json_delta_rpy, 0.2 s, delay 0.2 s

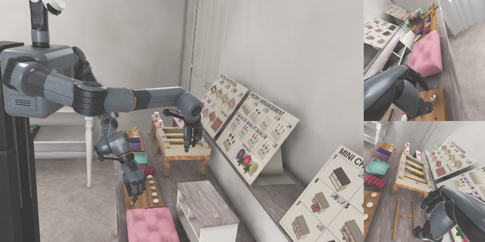R 649 -21 253, 0 0 -100, 23 97 0, 42, tips 17 17 124, 26 76 124, 6 76 125, -13 40 66. L 452 -120 58, 7 7 -100, -72 69 0, 13, tips 16 -26 124, 25 -67 125, 6 -44 74, -13 -40 67. Base. Camera 677 -1238 759, -5 95 -32, 99 8 8

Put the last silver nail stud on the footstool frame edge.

{"left": {"position": {"x": 0.3, "y": -1.0, "z": -10.2}}}
